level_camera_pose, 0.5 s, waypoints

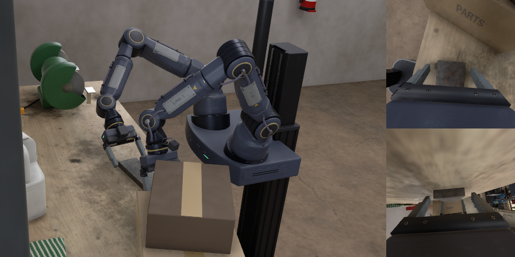R -142 827 1464, 48 56 -68, 82 0 58, 102. L -14 826 1285, 24 91 -33, -81 1 -58, 101. Camera 851, 4 43 90, 100 -9 0
R464707616548556432582500558102 L496706571524591467419501442101

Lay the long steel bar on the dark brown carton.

R465708616548556432582500558062 L496708571524591467419500442061
